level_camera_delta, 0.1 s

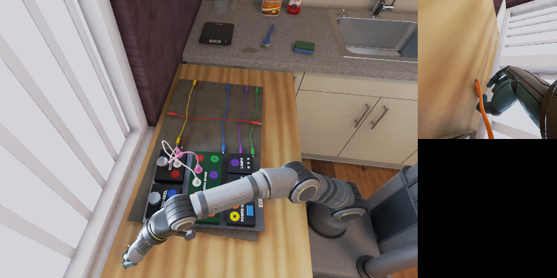R -205 699 171, -47 83 31, -55 0 -84, 11, tips 14 23 91, 15 56 91, 5 36 62. Base. Camera 1623, 0 79 61, 100 1 0

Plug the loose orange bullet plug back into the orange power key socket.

R495518504500500500499t501500500i500499500m500500500 B500500500
